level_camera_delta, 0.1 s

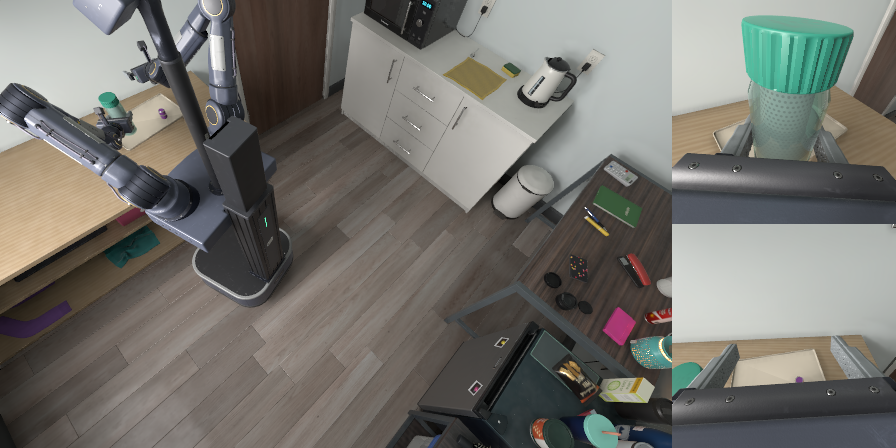R -684 837 1109, -69 38 62, 67 1 74, 110. L -804 995 1011, -23 28 93, 97 0 24, 61. Base. Camera 1186, 9 88 48, 100 -10 0

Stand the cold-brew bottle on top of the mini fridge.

R500500500 L499500453500496500488 B500500500
